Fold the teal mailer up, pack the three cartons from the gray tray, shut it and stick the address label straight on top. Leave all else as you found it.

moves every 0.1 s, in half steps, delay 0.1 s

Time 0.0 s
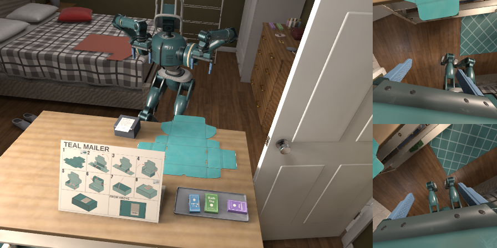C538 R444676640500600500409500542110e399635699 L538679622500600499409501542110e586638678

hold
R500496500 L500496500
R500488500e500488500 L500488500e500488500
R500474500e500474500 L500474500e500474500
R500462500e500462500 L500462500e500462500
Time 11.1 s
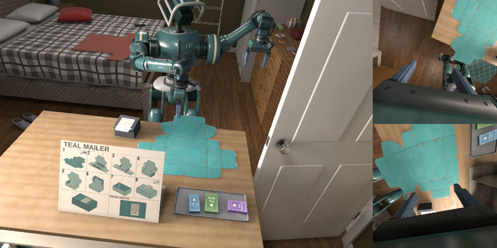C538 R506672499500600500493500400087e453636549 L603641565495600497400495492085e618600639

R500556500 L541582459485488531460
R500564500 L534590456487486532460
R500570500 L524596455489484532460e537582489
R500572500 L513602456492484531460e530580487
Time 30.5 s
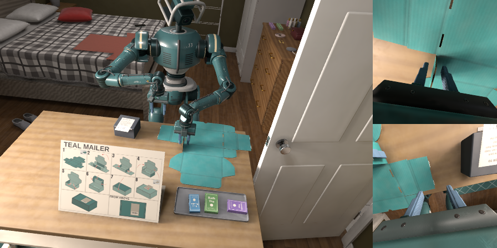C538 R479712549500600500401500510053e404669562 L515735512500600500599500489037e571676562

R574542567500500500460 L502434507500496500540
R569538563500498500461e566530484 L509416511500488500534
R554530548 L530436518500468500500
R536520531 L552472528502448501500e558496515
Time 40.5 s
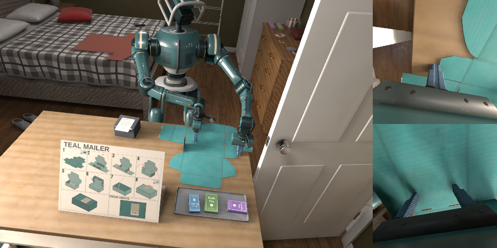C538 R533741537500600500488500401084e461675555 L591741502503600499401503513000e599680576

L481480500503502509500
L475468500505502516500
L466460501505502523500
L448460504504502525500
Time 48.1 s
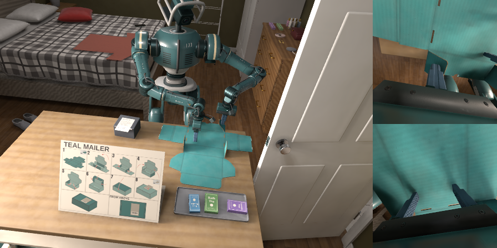C538 R533741537500600500488500401084e461675555 L576726556495600500401495514000e628671614

L531468559501500492500
L514518577
L504564552
L500584513
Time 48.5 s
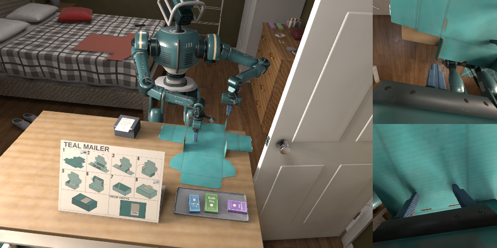C538 R533741537500600500488500401084e461675555 L581721567500600500401501514000e632663622

L499560485
L498518474
L498488470
L497478472
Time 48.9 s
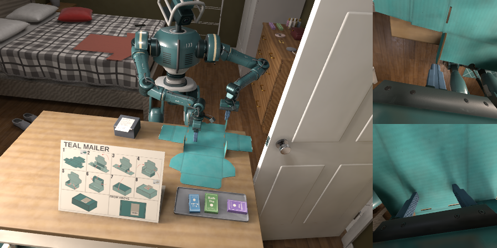C538 R533741537500600500488500401084e461675555 L580731567500600500401500514000e631667621

L496476467
L496476461
L494480454
L495482446
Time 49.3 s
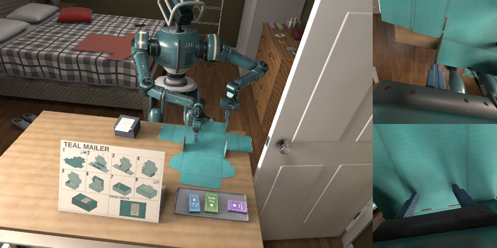C538 R533741537500600500488500401084e461675555 L580726562500600501401500514000e629670616

L491490438
L491498432
L489512431
L492522436
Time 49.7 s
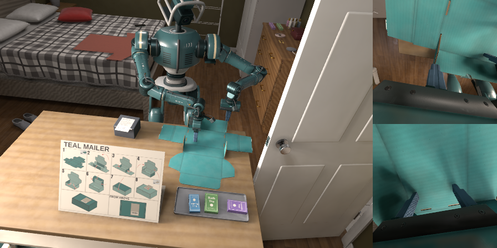C538 R533741537500600500488500401084e461675555 L578722552500600500401500514000e626674609

L494528454
L497528472
hold
L501520498
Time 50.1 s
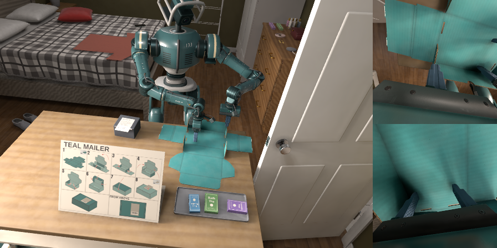C538 R533741537500600500488500401084e461675555 L576724542500600499401500514000e621677602

hold
hold
hold
L501502496
L498484487502500501500e498490487
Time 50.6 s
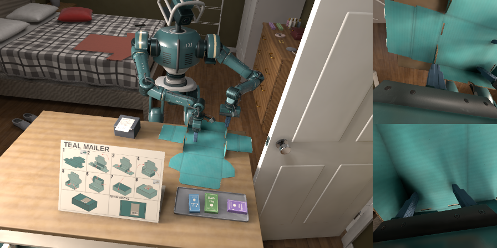C538 R533741537500600500488500401084e461675555 L576724541500600499401500514000e621678601

L494466454497500501500
L491458425493500502500
L490474399491500503500
L490492387489500502500
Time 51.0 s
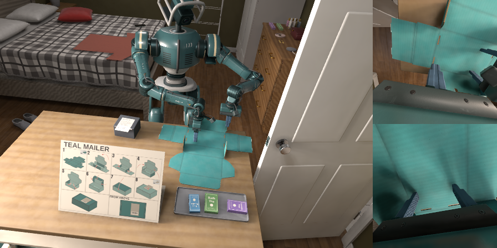C538 R533741537500600500488500401084e461675555 L575716531499600496401500514000e618676595

L487504382487500502500
L488506380485500501500
L488508380485500501500
L488512384485500501500
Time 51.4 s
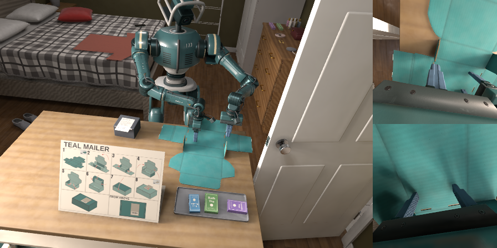C538 R533741537500600500488500401084e461675555 L572716507498599488401500514000e608677582

L490540404487500502500
L495568429489500501500
L499582466
L503574499
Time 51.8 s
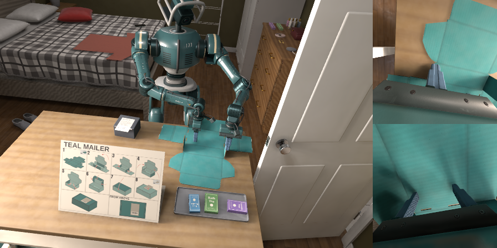C538 R533741537500600500488500401084e461675555 L570724490497598480401500514000e596677572

L505542516497500501500
L504508520e528504522
L506494525498500499500
L507488530498500499500
